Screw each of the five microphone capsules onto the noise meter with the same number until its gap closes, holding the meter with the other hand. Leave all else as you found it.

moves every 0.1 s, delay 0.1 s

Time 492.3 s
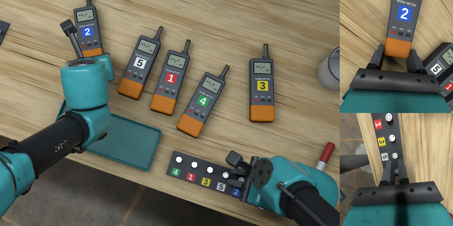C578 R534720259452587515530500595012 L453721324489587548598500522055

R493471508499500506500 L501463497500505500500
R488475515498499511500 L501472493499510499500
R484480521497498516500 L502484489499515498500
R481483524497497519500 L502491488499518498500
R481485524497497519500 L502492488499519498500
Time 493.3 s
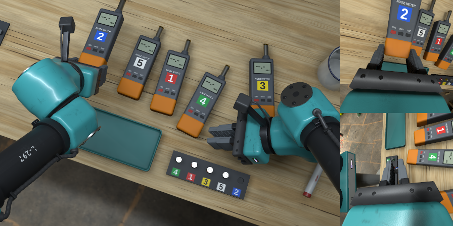C578 R518698279415552502517523596012 L456704314520588544595494470054

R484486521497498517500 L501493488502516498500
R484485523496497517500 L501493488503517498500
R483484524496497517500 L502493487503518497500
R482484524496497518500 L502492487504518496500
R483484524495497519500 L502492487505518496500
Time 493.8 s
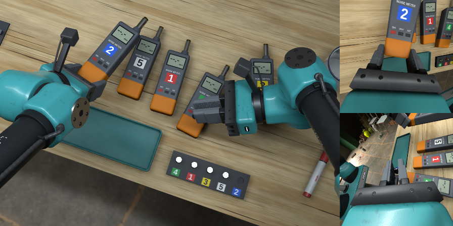C578 R509689291403524495503533594012 L457700307538584539580491441054

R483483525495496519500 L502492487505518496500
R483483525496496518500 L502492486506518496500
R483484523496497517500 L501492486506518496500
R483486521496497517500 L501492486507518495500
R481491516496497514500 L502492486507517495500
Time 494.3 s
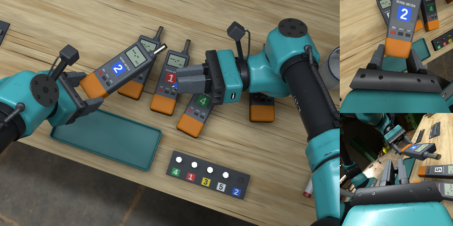C578 R500680303401491487484539591012 L458696299556577532555494417054

R479498506497498508500 L501493486508517495500
R484501499499499504500 L501494489506513496500
R492501499
L501499497501505499500
L501500498
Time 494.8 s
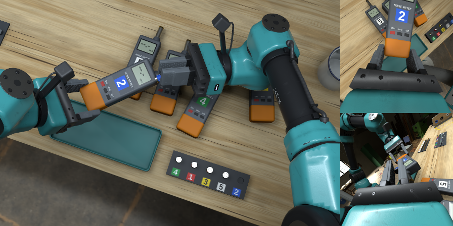C578 R493679306403480484477539589012 L459693294566570527538500408055

hold
L500500500500500499500
L493500497
L481501493
L474501491500499499500
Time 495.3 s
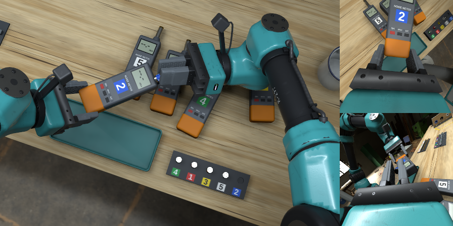C578 R493679306403480484477539589012 L457693293567570526536500407054

L475501492499498500500
L483501498497494502500
R500500500 L492501505496489503500
L499501509495485504500
L501500511494483504500
